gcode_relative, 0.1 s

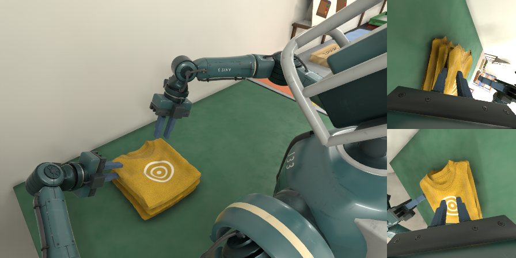R 510 92 142, 6 41 -91, -12 -90 -41, 24. L 524 250 82, 19 -80 -57, 8 -56 82, 24. Base. Camera -24 410 638, 61 -50 -62, -65 -76 -1

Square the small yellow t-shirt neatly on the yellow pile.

T2 G91 G1 X-1.1 Y6.7 Z2.2
